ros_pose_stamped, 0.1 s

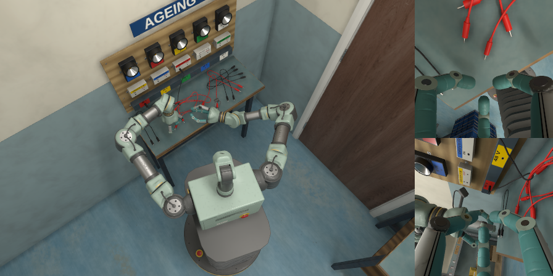R 566 -9 935, 53 85 0, -20 13 -97, 22, tips 0 -19 146, 16 9 146, -17 10 147. L 546 124 881, 0 0 -100, 19 -98 0, 30, tips 0 23 133, 20 -11 133, -20 -11 132. Base. Camera -287 135 2298, 44 -11 -89, -31 -95 -3
right_pose: {position: {x: 0.5662, y: -0.0095, z: 0.9353}, orientation: {x: -0.651, y: 0.273, z: -0.111, w: 0.700}}
right_gripper: {position: 0.0219}
right_thumb: {thumb_x: 0.0000, thumb_y: -0.0189, thumb_z: 0.1464}
right_index: {index_x: 0.0163, index_y: 0.0092, index_z: 0.1465}
right_middle: {middle_x: -0.0167, middle_y: 0.0095, middle_z: 0.1469}
left_pose: {position: {x: 0.5459, y: 0.1237, z: 0.8808}, orientation: {x: -0.995, y: -0.097, z: 0.001, w: 0.002}}
left_gripper: {position: 0.0296}
left_thumb: {thumb_x: 0.0000, thumb_y: 0.0229, thumb_z: 0.1327}
left_index: {index_x: 0.0197, index_y: -0.0110, index_z: 0.1326}
left_middle: {middle_x: -0.0200, middle_y: -0.0114, middle_z: 0.1324}
base: {forward: 0.0000, left: 0.0000, turn_left: 0.000}

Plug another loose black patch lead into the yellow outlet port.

right_pose: {position: {x: 0.5662, y: -0.0094, z: 0.9354}, orientation: {x: -0.650, y: 0.273, z: -0.111, w: 0.700}}
right_gripper: {position: 0.0218}
right_thumb: {thumb_x: 0.0000, thumb_y: -0.0186, thumb_z: 0.1465}
right_index: {index_x: 0.0163, index_y: 0.0091, index_z: 0.1464}
right_middle: {middle_x: -0.0163, middle_y: 0.0100, middle_z: 0.1469}
left_pose: {position: {x: 0.5502, y: 0.1212, z: 0.8686}, orientation: {x: -0.945, y: -0.327, z: 0.000, w: 0.002}}
left_gripper: {position: 0.0298}
left_thumb: {thumb_x: 0.0000, thumb_y: 0.0227, thumb_z: 0.1327}
left_index: {index_x: 0.0193, index_y: -0.0105, index_z: 0.1319}
left_middle: {middle_x: -0.0201, middle_y: -0.0114, middle_z: 0.1324}
